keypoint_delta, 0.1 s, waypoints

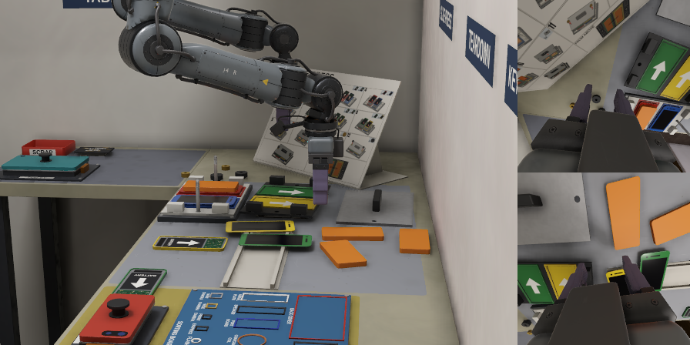R 120 482 1691, 0 100 0, -5 0 -100, 66. L 56 413 2070, 0 100 0, -13 0 -99, 43. Base. Camera 556, 0 25 97, 100 1 0

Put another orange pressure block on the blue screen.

R556519448499500500502500500 L499500501500498498501500498 B500500500
